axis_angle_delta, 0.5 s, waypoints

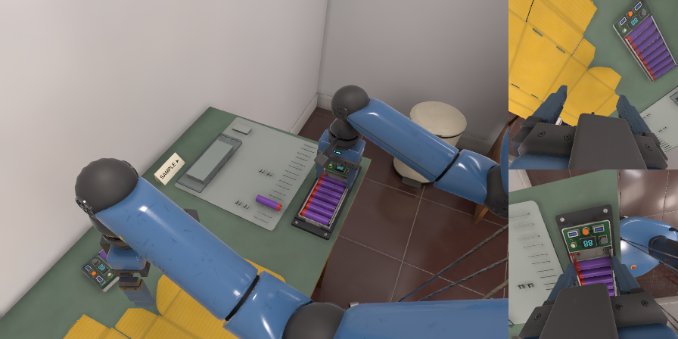R 327 -304 40, 0 0 -100, -99 13 0, 67. L 571 110 148, 0 0 -100, 33 -94 0, 94. Camera 286 310 717, 26 -62 -74, -93 -35 -3

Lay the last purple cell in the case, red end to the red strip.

right position: 0.5 0.4 1.7
left position: 0.0 0.0 0.0
